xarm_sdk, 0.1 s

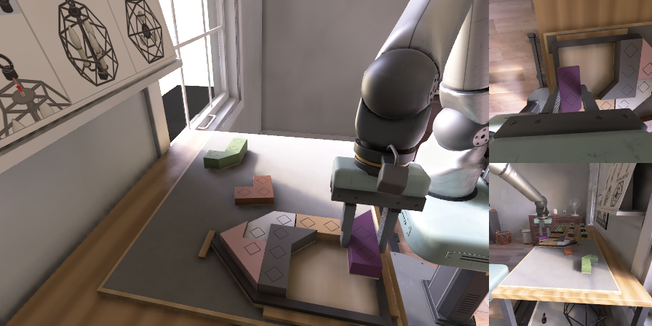R 300 396 70, 0 13 -99, 100 0 0, 38. Base. Camera 394 724 392, 21 -83 -53, -97 -23 -2
arm.set_servo_cartesian([300.5, 395.9, 70.3, 179.9, -7.3, 90.1])
arm.set_gripper_position(296)
base.move(0.0, 0.0, 0.0)

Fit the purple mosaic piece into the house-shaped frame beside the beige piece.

arm.set_servo_cartesian([300.5, 395.9, 65.3, 179.9, -7.4, 90.1])
arm.set_gripper_position(233)
base.move(0.0, -0.2, 0.0)
